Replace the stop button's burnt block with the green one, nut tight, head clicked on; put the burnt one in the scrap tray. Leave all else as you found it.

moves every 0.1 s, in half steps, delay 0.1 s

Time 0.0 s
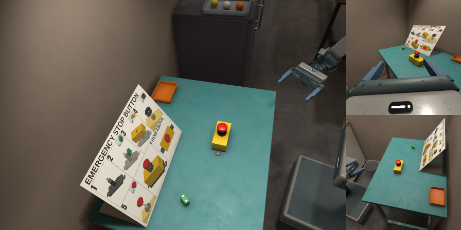C550 R593679416422511438437491578110e662595416

hold
B505500500
B519500500
B534500499
B544500499
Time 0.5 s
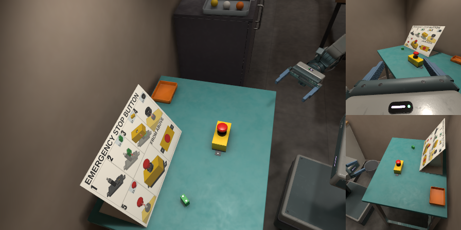C550 R590679418422511438437491578110e659595418

B542500499
B531500500
hold
hold
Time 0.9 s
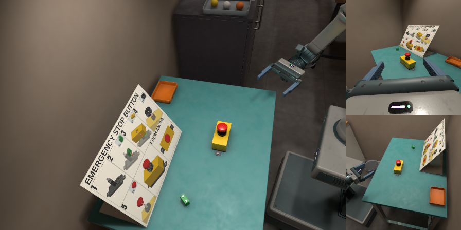C550 R575680426422511438437492578110e645595426

hold
hold
hold
hold
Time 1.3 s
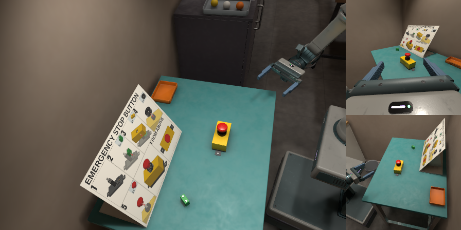C550 R576679426422511438437492578110e645595426

R479502487503502490480
R454506475505502478500
R429508460510504469500
R415512455516506465500
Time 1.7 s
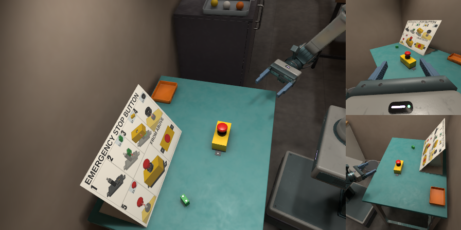C550 R572680423423518439437495578090e645594422

R409510451520506465500
R407510450524504464500
R407512452526504466500
R407510452528504466500
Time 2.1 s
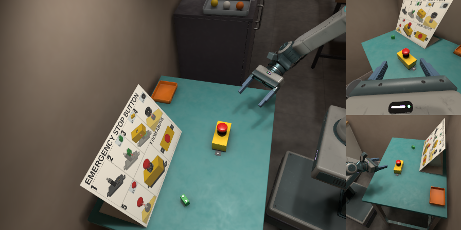C550 R551683412431548446439501579090e644591411

R409510451526506466500
R413508455526506468500
R426506462522504475500
R440502472517504481500
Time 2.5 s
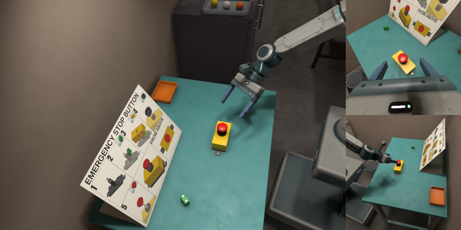C550 R533685402444572458441500580090e638592408

R467502486509504489500
R490500495504502496500
hold
hold
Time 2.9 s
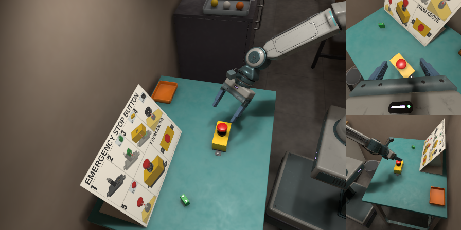C550 R527686399449578464442500581090e632594407

hold
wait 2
R493502484500500500472
R488508471
R490526473
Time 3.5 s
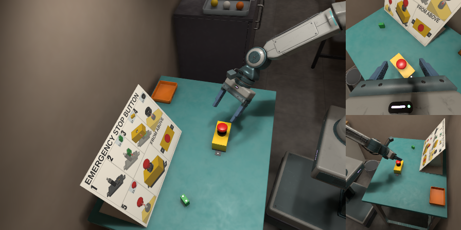C550 R527686398448578464442500581072e632594406

R495546488
R500556498
R500556500
R500552500
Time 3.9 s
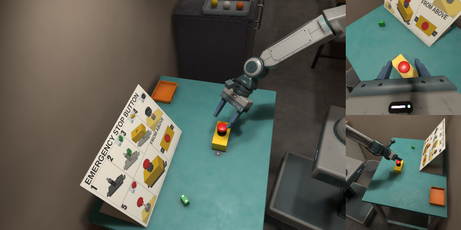C550 R526694395449578464442500581062e627596408

R500546500
R500528500
hold
hold
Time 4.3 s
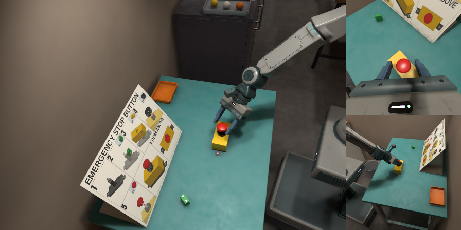C550 R526703395449578464442500581062e622598411

R500500500500500500460
R500500500500500500460
R500500500500500500460
hold
hold
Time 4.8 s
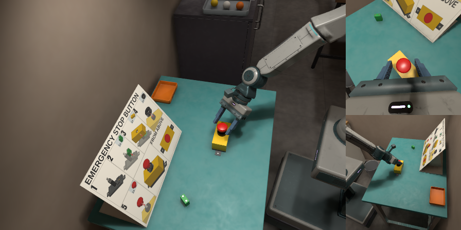C550 R526703395449578464442500581062e622598411

hold
R500500500498500500490
R500500500498500500490
R500498500500498500490
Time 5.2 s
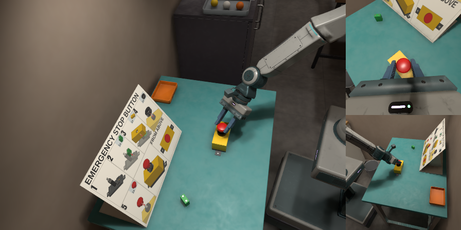C550 R526703395448577463442500581040e622598412

R500488500
R500476500500500500500
R500464500
R502462500
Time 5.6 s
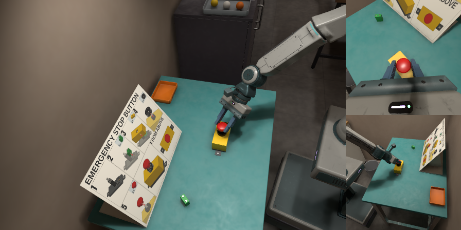C550 R526701395449578463442500581040e623598411

R502480500
hold
R500500502
hold
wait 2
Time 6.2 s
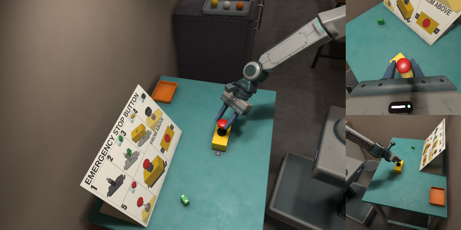C550 R526697395449577463442500581040e626596409

R511500521
R525500547
R543500578
R554502595
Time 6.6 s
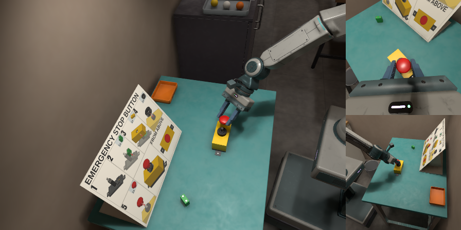C550 R529697401448577463442500581040e627596410

R560506603
R558516601
R543546578
R525578549
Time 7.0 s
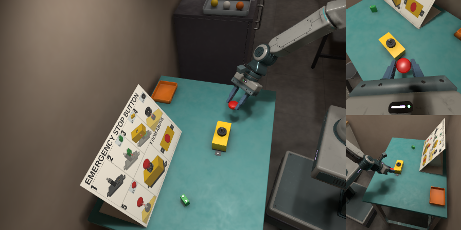C550 R541699422448577463442500581040e632595415

R511596521
R504592508
R500568502
R500542500
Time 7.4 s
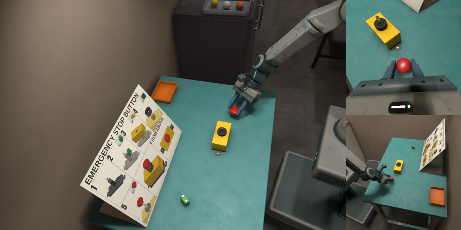C550 R543718426448577463442500581040e625601426

R500518500
hold
hold
R500504500500500498522
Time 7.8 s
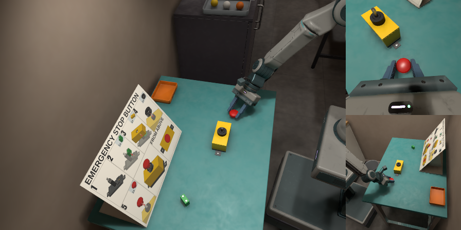C550 R543721426448577463442500581040e623604429

hold
hold
hold
hold
hold
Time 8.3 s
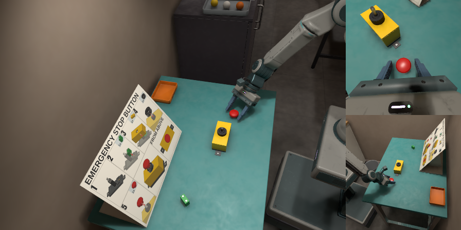C550 R543721426449577463442500581062e622604429

R500478500
R502452500
R502422498
R500404496502500500500
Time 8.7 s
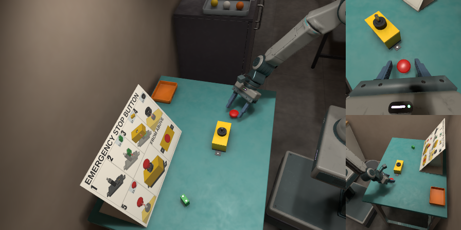C550 R543715426449577463442500581062e624602426

R493400488506504494500
R486412475509512485500
R475448457515520475500
R467482444518526467494
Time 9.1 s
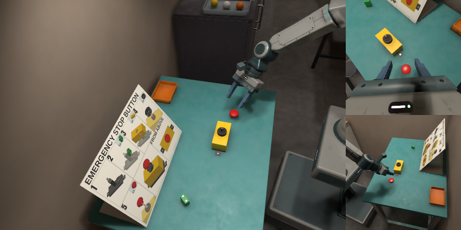C550 R541696422452582470446500584062e634594413

R460502436518530463500
R462506432518532461500
R464504432518534459500
R464506432515534457500
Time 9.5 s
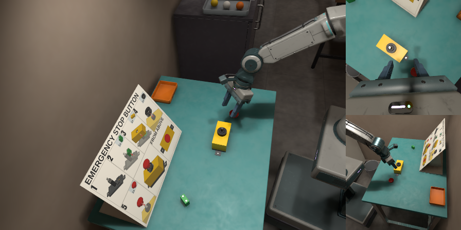C550 R534696409473596489464501593056e627595403

R466520436512530461500
R473536444508526465500
R484544465505516478500
R493544486
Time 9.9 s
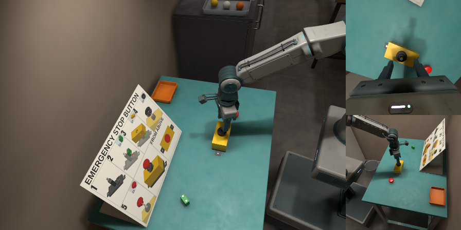C550 R528701396499600500483500599056e611603393

R502528498
R502510500
hold
hold
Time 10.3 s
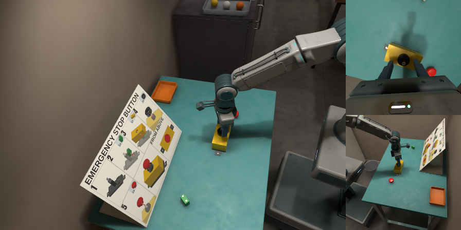C550 R527706395500600500484500599056e606606392

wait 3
R500510500e495504490
R500522500e491508485
R498528500e487510485
R498524500e489508489
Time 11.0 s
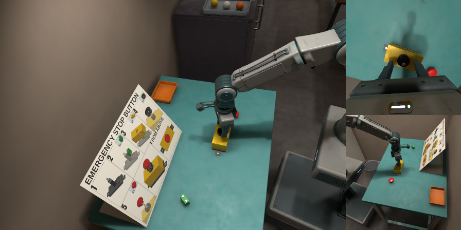C550 R527708396500600500484500599056e605607390

R500514502
hold
hold
R500500500500502500460
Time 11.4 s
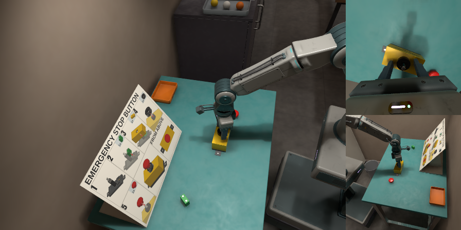C550 R527711396500600500484500599056e604608389

R500500500500502500460
R500500500500500500460
R502500500500500500490
R500500500500494500490
R500500500500468500490
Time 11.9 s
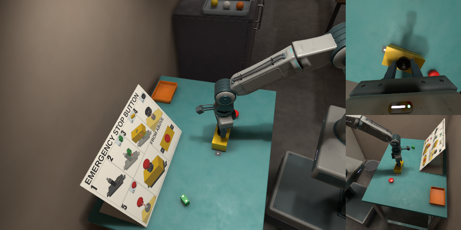C550 R527711396500600500485500599037e604608389

R500500500502438500500
R500500500502410500500
R500500502502396500500
R500500502502390500500
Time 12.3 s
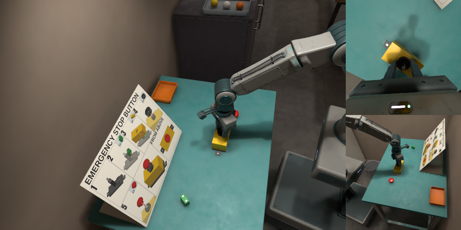C550 R527711395500600500449500586037e604608392

R500500502504390500500
R498500504504390500500
R498498504502390500500
R496498504502390500500
